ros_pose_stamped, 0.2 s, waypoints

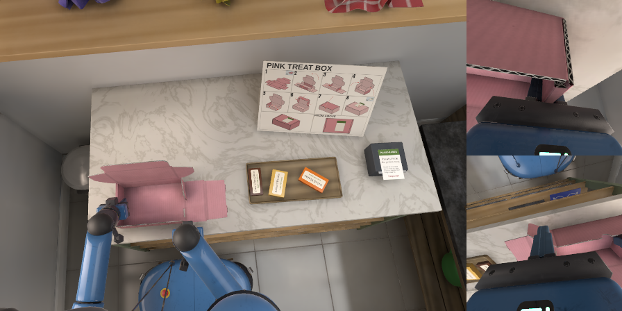R 299 -60 82, 13 8 -99, -4 100 8, 0. L 432 197 23, 47 2 -88, -4 100 0, 13. Base. Camera 178 -208 1292, 31 -1 -95, -5 -100 0
right_pose: {position: {x: 0.2985, y: -0.0602, z: 0.0823}, orientation: {x: -0.015, y: 0.997, z: 0.039, w: 0.068}}
right_gripper: {position: 0.0000}
left_pose: {position: {x: 0.4318, y: 0.1968, z: 0.0228}, orientation: {x: -0.018, y: 0.970, z: 0.005, w: 0.242}}
left_gripper: {position: 0.0131}
base: {forward: 0.0000, left: 0.0000, turn_left: 0.000}

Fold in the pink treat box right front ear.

right_pose: {position: {x: 0.3055, y: -0.0649, z: 0.0432}, orientation: {x: -0.015, y: 1.000, z: 0.012, w: 0.018}}
left_pose: {position: {x: 0.4319, y: 0.1970, z: 0.0177}, orientation: {x: -0.019, y: 0.970, z: 0.005, w: 0.244}}
left_gripper: {position: 0.0001}
base: {forward: 0.0000, left: -0.0001, turn_left: 0.000}
